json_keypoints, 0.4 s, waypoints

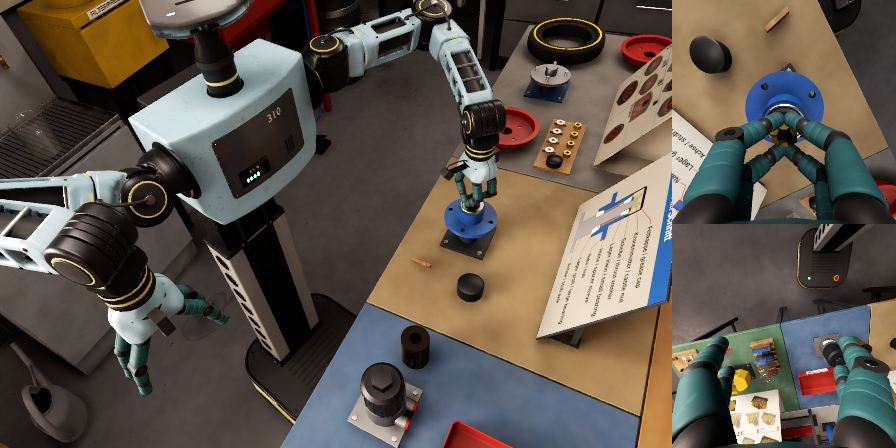R 318 -352 395, 0 0 -100, 0 100 0, 112, tips 19 -66 131, 19 66 131, -19 66 131, -19 -66 131. L 398 328 150, 0 0 -100, -90 43 0, 0, tips 19 7 130, 19 -7 130, -19 -3 130, -19 5 130. Base. Camera 736 -374 951, -51 42 -75, 74 66 -13
{"right": {"points": [317.8, -351.8, 514.6, 317.6, -417.5, 394.6, 317.6, -285.8, 394.6], "thumb": [18.6, -65.9, 131.2], "index": [18.6, 65.7, 131.2], "middle": [-18.6, 65.7, 131.2], "ring": [-18.6, -65.7, 131.2]}, "left": {"points": [397.1, 328.5, 270.0, 388.5, 332.7, 149.9, 406.6, 324.2, 150.0], "thumb": [19.0, 6.8, 129.9], "index": [18.6, -6.9, 130.4], "middle": [-18.6, -3.4, 129.5], "ring": [-18.6, 4.5, 130.2]}, "base": [0.0, 0.0, 0.000]}

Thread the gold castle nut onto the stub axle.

{"right": {"points": [318.2, -352.1, 514.4, 317.9, -417.8, 394.4, 317.9, -286.1, 394.5]}, "left": {"points": [398.6, 327.5, 268.3, 383.4, 333.8, 148.4, 412.8, 322.0, 148.3], "thumb": [18.1, 16.0, 131.0], "index": [18.6, -15.9, 131.3], "middle": [-18.6, -20.7, 131.2], "ring": [-18.6, 20.3, 131.6]}, "base": [-0.1, 0.1, 0.000]}
